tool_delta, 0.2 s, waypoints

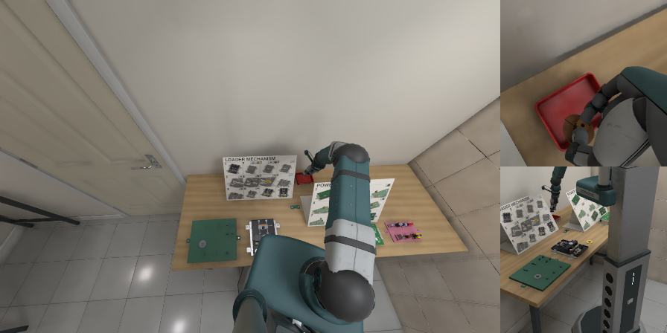R 350 927 550, -52 85 -11, 77 52 37, 2, tips 17 34 106, 19 57 108, 6 44 65. Base. Head 20 56. Camera 1004, 0 83 55, 100 0 0

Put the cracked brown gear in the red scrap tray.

R506511518499502499498t500503499i501495497m500500499 B500500500
